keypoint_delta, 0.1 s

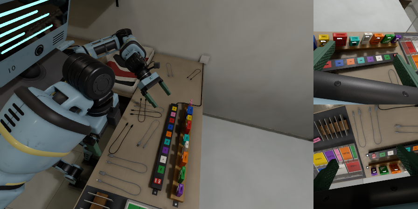R -112 388 228, 0 100 0, 23 0 97, 110. L 70 487 487, 66 54 -52, -57 -10 -82, 110. Base. Camera 767, 7 73 68, 100 -9 0

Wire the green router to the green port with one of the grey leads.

R500500500 L485521510493537520471540533
